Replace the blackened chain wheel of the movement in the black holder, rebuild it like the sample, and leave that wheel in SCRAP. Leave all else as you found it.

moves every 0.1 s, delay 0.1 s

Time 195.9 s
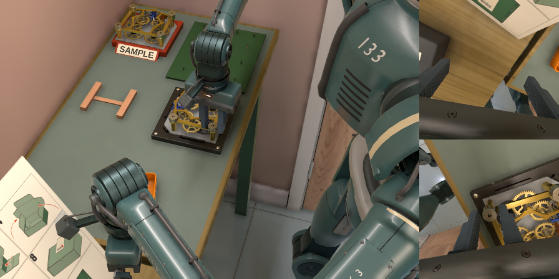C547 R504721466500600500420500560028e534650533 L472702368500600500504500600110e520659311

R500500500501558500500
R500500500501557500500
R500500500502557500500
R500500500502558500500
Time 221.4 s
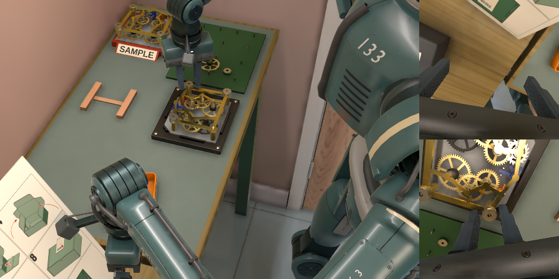C547 R490721501500600500400500491028e546637543 L472702368500600500504500600110e520659311

R500500499501557500500
R500500500501557500500e501501500
R500500500501557500500
R499500500501557500500
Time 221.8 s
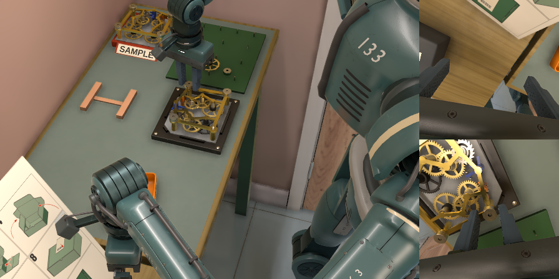C547 R490721501500600499427500569028e547637543 L472702368500600500504500600110e520659311

R500500500501557499500
R500500501501557499500e500500500
R500500501502557499500
R500500500502557500500
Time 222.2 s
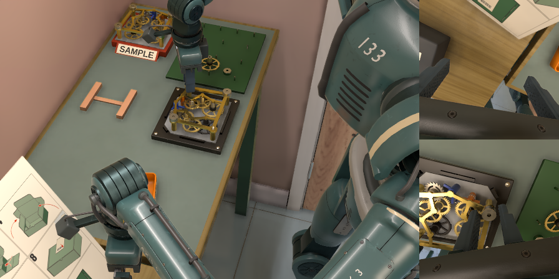C547 R490721501500600500503500600028e547638543 L472702368500600500504500600110e520659311

R500500500501557500500
R500500500501557500500e500500500
R500500500501557499500
R500500500501557500500
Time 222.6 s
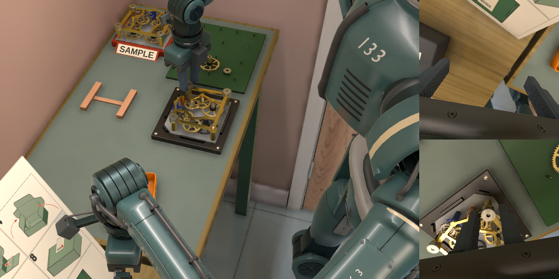C547 R490721501500600500577500564028e547639543 L472702368500600500504500600110e520659311

R500500500501557500500
R500500500501557500500
R500500500502557499500e499499500
R500500500501544499471
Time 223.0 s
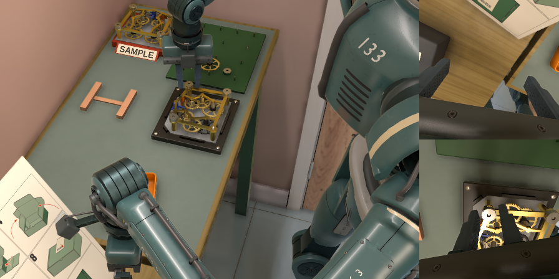C547 R490721501500600500600500495028e548640544 L472702368500600500504500600110e520659311

R500500500500522500500
hold
hold
R500500500
